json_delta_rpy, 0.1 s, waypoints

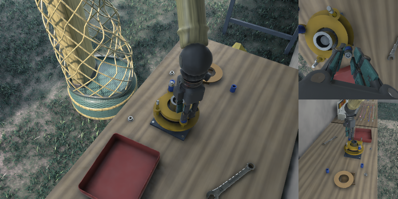R 657 -777 152, 0 1 -100, 53 -85 -1, 25. Camera 626 -1288 815, -12 63 -77, 98 18 0

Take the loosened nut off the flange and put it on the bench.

{"arm": {"position": {"x": -0.6, "y": -0.8, "z": -0.1}, "rotation": {"roll": -0.2, "pitch": 0.4, "yaw": -41.8}}}
